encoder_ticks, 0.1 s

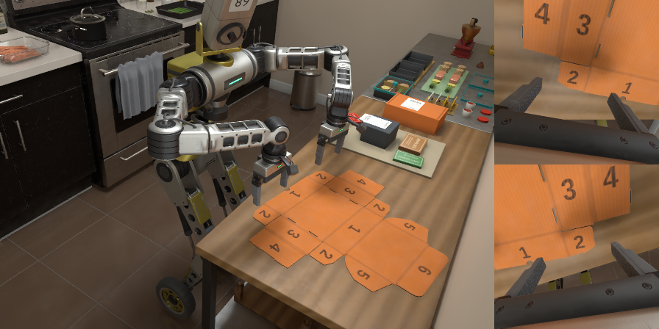R joints 98 56 -97 114 -85 85 -113, 404 -216 947, 1 5 -100, -17 -98 -5, 110. L joints 99 28 -100 95 -81 81 -124, 454 81 948, 0 -5 -100, -16 -99 5, 110. Torso joints 389. Base. Camera 844 -1085 1684, -43 71 -56, 83 56 7
3166,2688,939,3346,1081,3012,761,110,3180,2367,912,3128,1129,2974,640,110,389,0,0,2048

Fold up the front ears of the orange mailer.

3143,2695,929,3349,1057,2991,758,70,3159,2368,902,3122,1116,2960,633,70,389,0,0,2048
